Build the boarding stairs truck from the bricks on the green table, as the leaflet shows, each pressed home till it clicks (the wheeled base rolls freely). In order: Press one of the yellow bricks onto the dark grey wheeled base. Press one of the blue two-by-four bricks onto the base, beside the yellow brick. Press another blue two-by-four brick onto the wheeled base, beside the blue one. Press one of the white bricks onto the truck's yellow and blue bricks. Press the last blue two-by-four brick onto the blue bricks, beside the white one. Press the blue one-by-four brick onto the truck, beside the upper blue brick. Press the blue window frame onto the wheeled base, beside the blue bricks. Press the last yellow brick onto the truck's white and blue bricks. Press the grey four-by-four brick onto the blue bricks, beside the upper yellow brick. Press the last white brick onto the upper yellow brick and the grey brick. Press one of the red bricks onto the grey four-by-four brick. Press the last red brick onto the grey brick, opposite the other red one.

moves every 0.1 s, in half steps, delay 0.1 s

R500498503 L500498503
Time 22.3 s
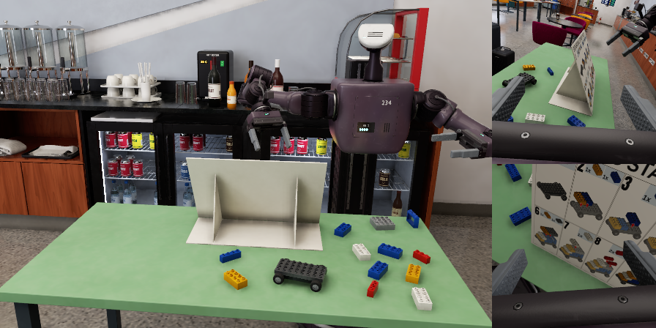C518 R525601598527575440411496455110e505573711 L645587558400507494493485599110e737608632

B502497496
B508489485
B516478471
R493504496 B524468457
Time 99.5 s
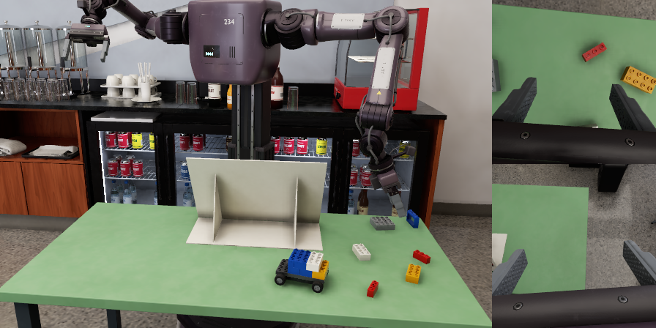C518 R368532613499575434400496497110e399504723 L617633547543590497492500400083e606503579

L559522611498490490500
L555526613498490490500
L551528612500492490500
L544530604500492490500
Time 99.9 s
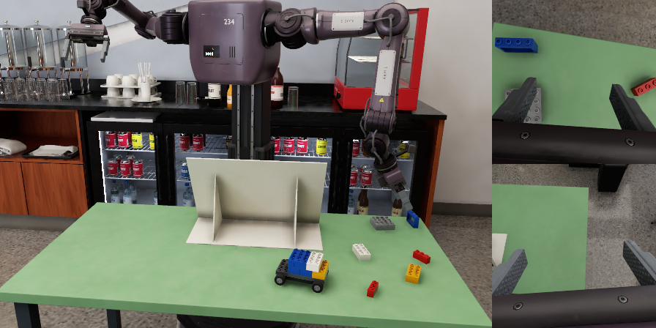C518 R368532613499575434400496497110e398504723 L629638572550587500499500400083e606502580

L538532593499492492500
L533532576499494494500
L528528557
L522526536501498498500
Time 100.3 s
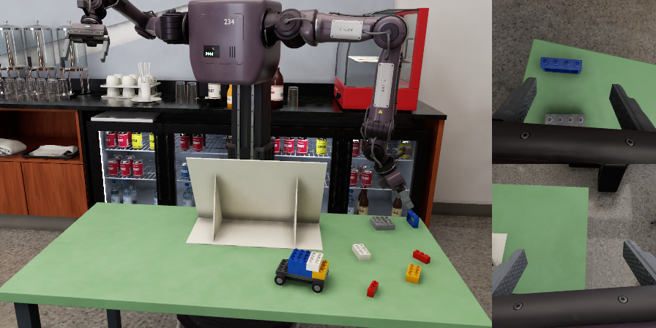C518 R368532613499575434400496497110e398504723 L636645589554584501503500400083e605510577

L516522521
L508512509
hold
hold
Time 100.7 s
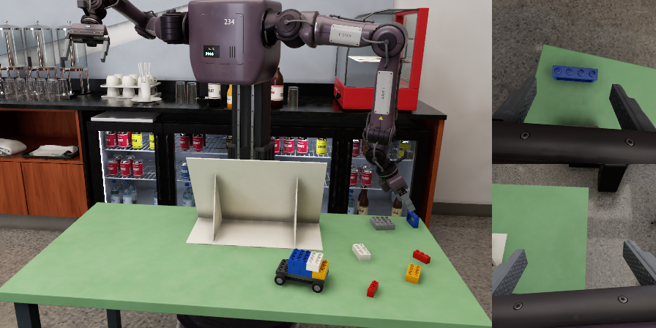C518 R368532613499575434400496497110e398504723 L638648591554584502504500400083e605513576

hold
hold
L499500502
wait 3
L507512501
L517528501
L523538501e484542484
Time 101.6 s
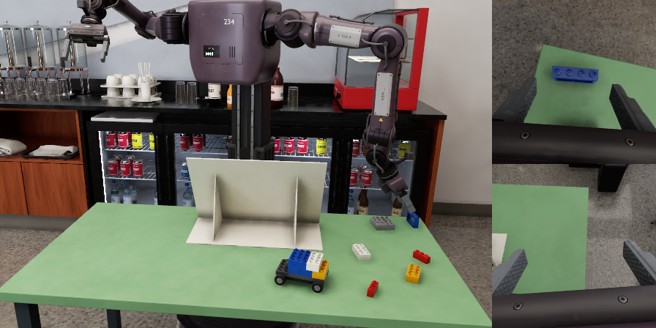C518 R368532613499575434400496497110e399504723 L639650591554584502504500400083e604514576

L524540499
L522536495497500500500
L522530502
L514522501
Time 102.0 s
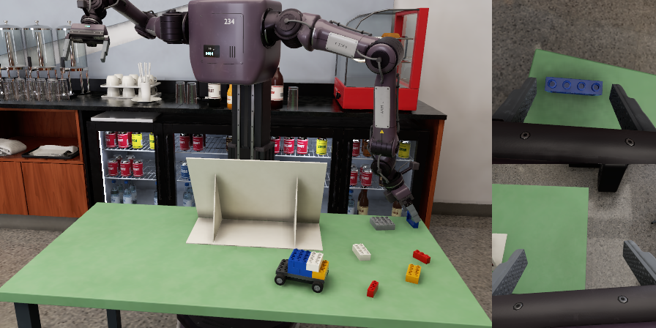C518 R368532612499575434400496497110e399504723 L645660591554584502504500400083e600526573

L510514503
hold
hold
hold
